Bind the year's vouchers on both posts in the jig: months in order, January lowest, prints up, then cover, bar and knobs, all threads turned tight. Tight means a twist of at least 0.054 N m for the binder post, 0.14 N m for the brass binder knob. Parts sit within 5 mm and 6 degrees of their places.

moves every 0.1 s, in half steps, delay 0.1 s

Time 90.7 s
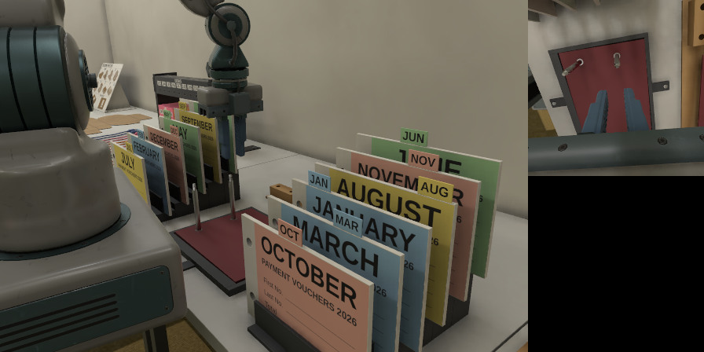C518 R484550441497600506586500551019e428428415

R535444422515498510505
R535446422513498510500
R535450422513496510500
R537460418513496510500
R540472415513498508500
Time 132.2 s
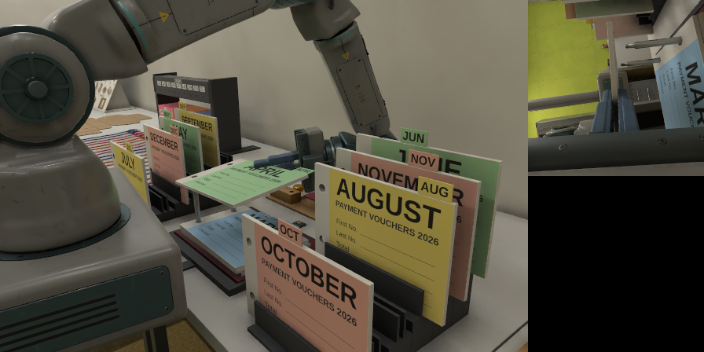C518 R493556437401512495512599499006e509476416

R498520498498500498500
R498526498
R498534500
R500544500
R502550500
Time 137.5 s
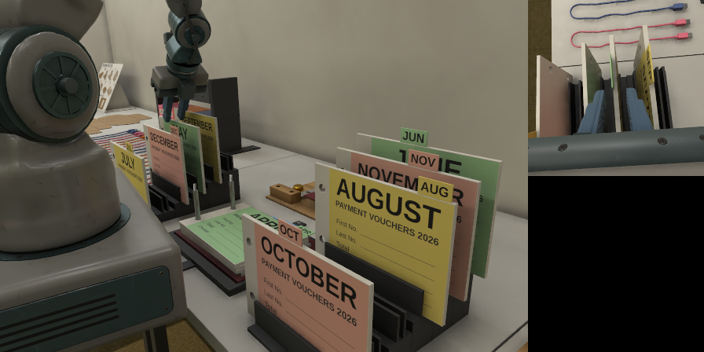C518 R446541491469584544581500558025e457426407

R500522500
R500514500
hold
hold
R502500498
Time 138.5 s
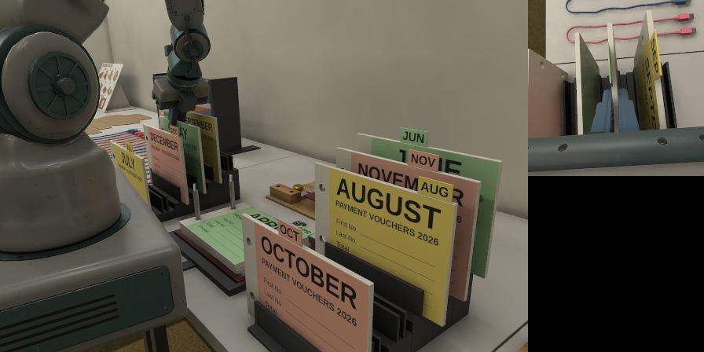C518 R446547491469584544581499558005e461429410

hold
R500490500
R500476500
R502454498
R505436493
R513422482500500502500
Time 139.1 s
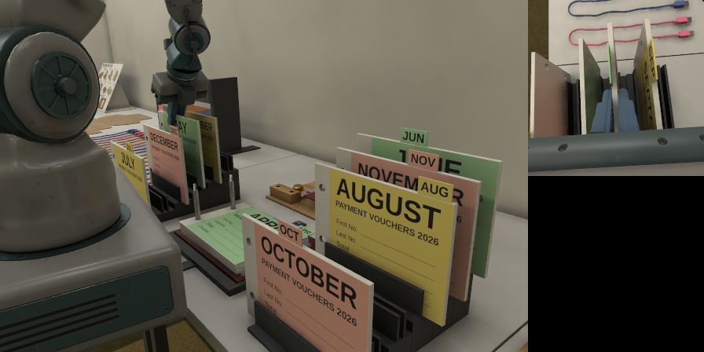C518 R446542491469584544581500558006e458426407

R520416472497500504500
R529410464497500504500
R532410458497500504500
R535416454495500505500
R538426455493500509500
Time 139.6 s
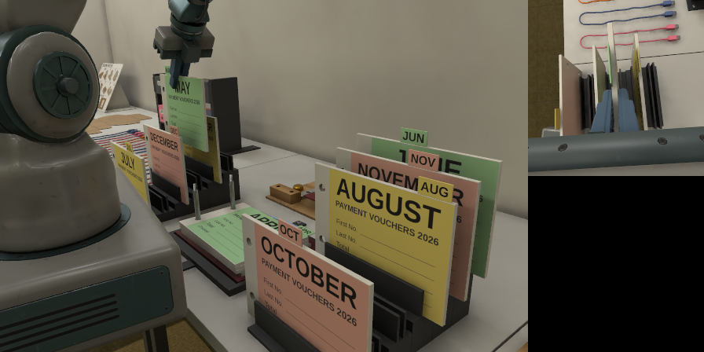C518 R451519483467584543582503558006e450417390

R543452451488500514500
R547476448483500522500
R549496448480500528500
R552508447478502529500
R552512445478502529500
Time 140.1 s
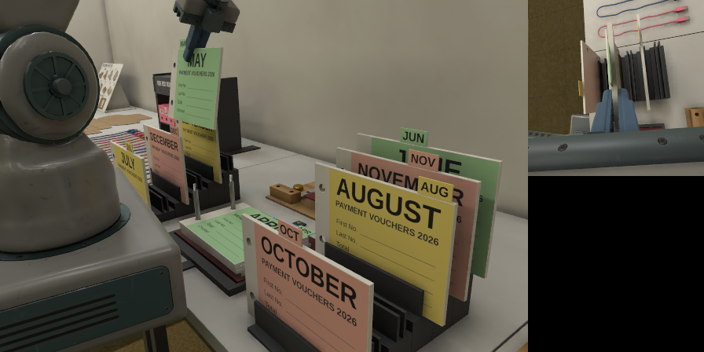C518 R463508470453582533580523556006e452416385

R552510447478500529500
R552508447478500529500
R550510446478502529500
R547514448478502529500
R545522454476500529500
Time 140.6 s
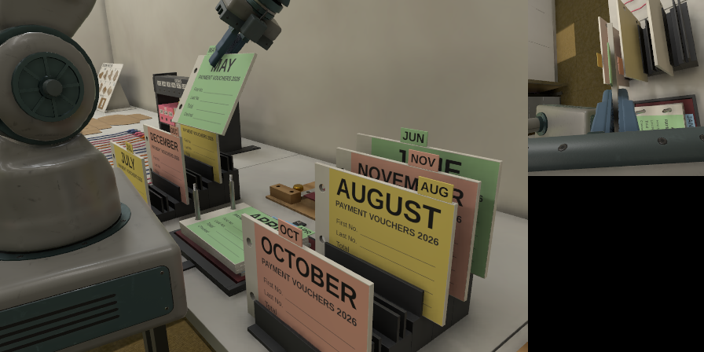C518 R477510455432572517570555546006e465421392

R535538462476500529500
R526554469478502529500
R520564472478502529500
R517568476478500529500
R515570478478500529500
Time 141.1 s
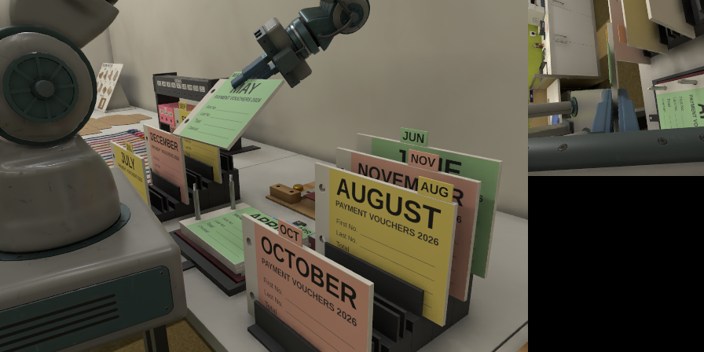C518 R486522445415553504551580531006e483434402

R517570478478502529500
R517570476476502529500
R517568478478502527500
R514566484480502526500
R512562487483500522500
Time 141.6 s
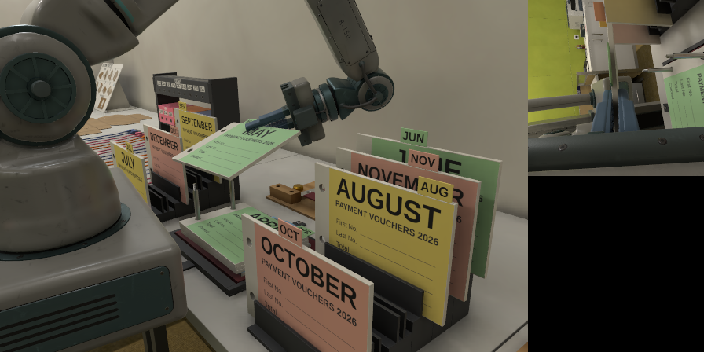C518 R491541439404528497527595511006e500456412

R505556493486500516500
R501548496490500513500
R500534498495500507500
R500522500495500505500
hold
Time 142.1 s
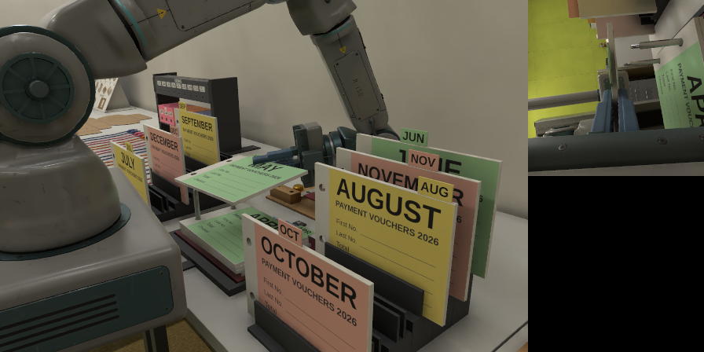C518 R492555437401513494513599500006e508474416

hold
hold
hold
R500502498500502500500
R500506498
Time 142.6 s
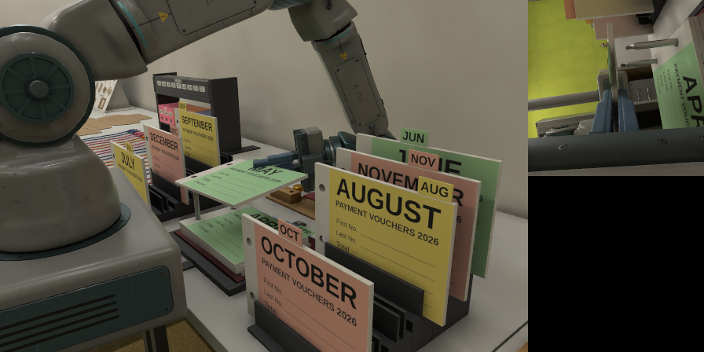C518 R492556437401512494512599499006e509476417

R498512498498502500500
R498520498496500497500
R498526498
R500532500500500500500
R500542500
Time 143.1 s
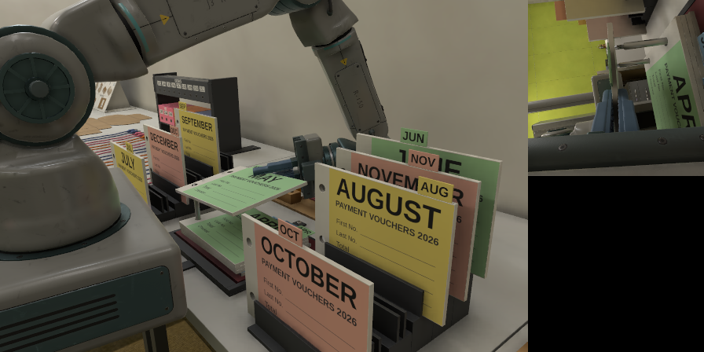C518 R492560437401514495514599498006e509478417

R500550500
R500548500
R500542500
R500528500
R500514500500500500514
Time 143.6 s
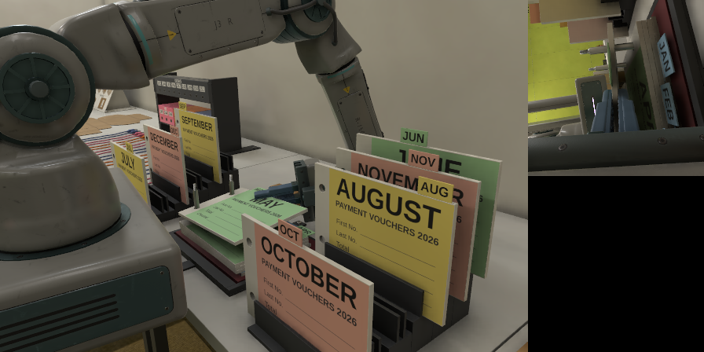C518 R492573437401513495513599498006e512489419

R500504500
hold
hold
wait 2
R506496499500500500507
R516490500500500500525
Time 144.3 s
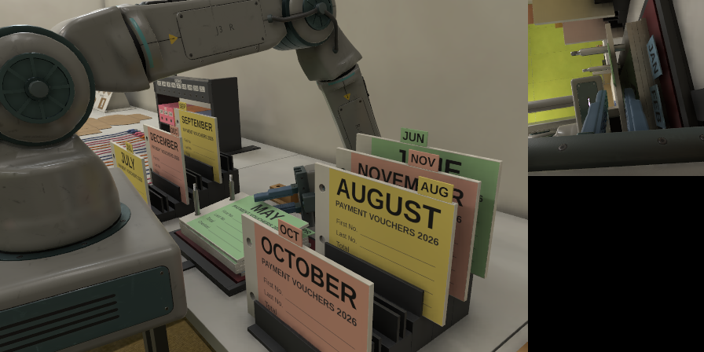C518 R492574437401513495513599498020e512491419

R532484500
R552488503501500496494
R554474505503500490500
R542456504510500485487
R530440504517498480500
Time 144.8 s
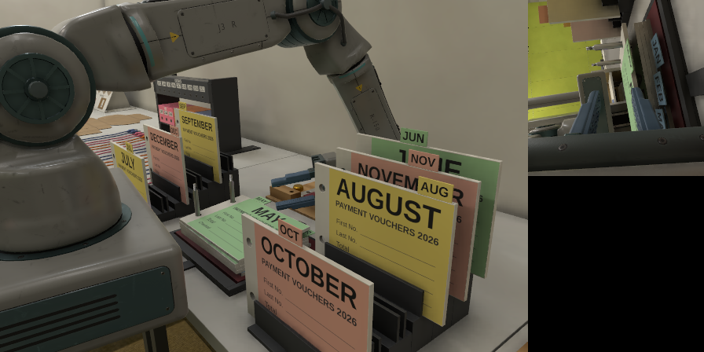C518 R502568438402517495517599500025e513489417

R520428501520498474500
R511422493522498471500
R508422487522498471500
R510424485522498471500
R510424485522498471500
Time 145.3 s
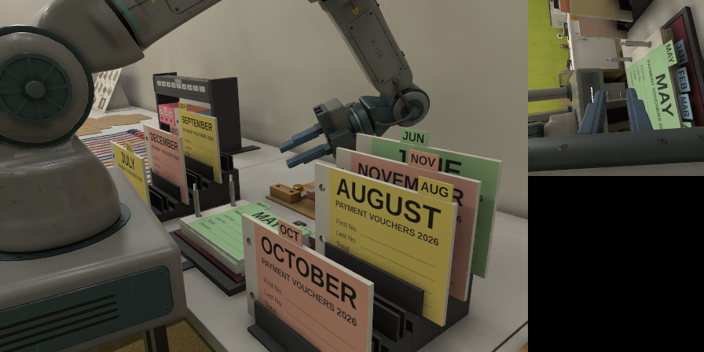C518 R507549436409541499540589520024e507464411

R510422485524498471500
R510422485524498471500
R510424485522498471500
R513426482522498471500
R522438469522498473500
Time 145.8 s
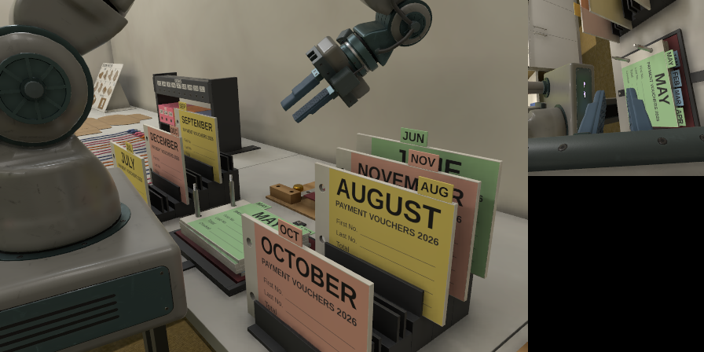C518 R509528432424564510562568538024e493439399

R535454454522498473500
R551474438520498474500
R561488424520498474500
R566496416520498474500
R567498412520500474500
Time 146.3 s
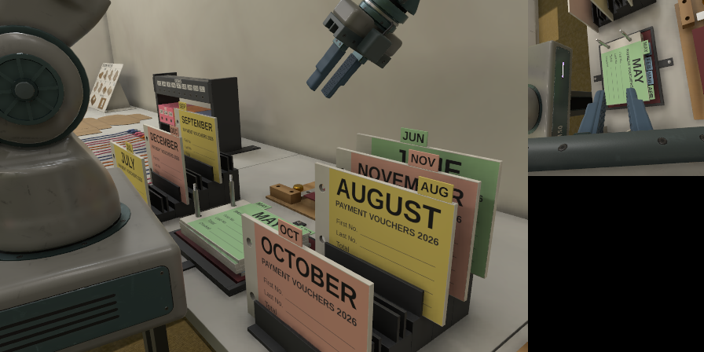C518 R522519417442578523575542551024e484428385

R566496414520500474500
R566498416520498474500
R561508424517498476500
R552520432517498478500
R539538451515498482500
